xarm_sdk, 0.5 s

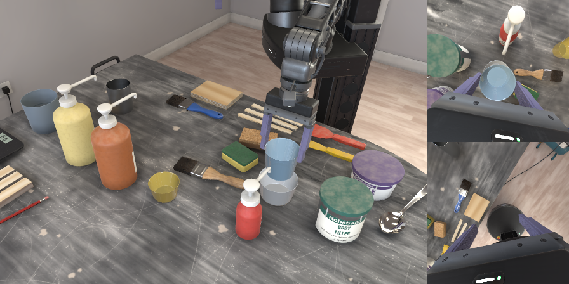R 389 43 1062, 0 0 -100, 0 -100 0, 110. L 321 693 903, 9 10 -99, 76 -65 0, 87. Camera 591 1384 1502, -11 -77 -62, -99 14 0
right.set_servo_cartesian([389.1, 43.2, 1062.4, 179.9, 0.1, 0.1])
right.set_gripper_position(850)
left.set_servo_cartesian([320.5, 692.6, 903.2, -180.0, -7.8, 49.3])
left.set_gripper_position(669)

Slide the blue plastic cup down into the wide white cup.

right.set_servo_cartesian([389.0, 43.2, 1062.5, 180.0, 0.1, 0.0])
left.set_servo_cartesian([321.2, 697.5, 852.1, -179.9, -8.2, 49.3])
left.set_gripper_position(641)
